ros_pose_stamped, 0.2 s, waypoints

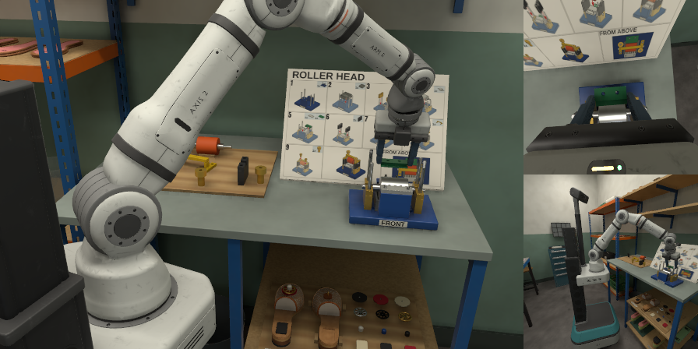R 622 -322 122, 33 10 -94, 28 -96 0, 59. Base. Camera -446 -480 547, 83 38 -41, 42 -91 1
pose: {position: {x: 0.6221, y: -0.3221, z: 0.1217}, orientation: {x: -0.975, y: -0.138, z: -0.174, w: 0.027}}
gripper: {position: 0.0587}
base: {forward: 0.0000, left: 0.0000, turn_left: 0.000}

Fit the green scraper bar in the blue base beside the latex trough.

pose: {position: {x: 0.6225, y: -0.3212, z: 0.1024}, orientation: {x: -0.975, y: -0.138, z: -0.174, w: 0.026}}
gripper: {position: 0.0487}
base: {forward: 0.0001, left: 0.0000, turn_left: 0.000}
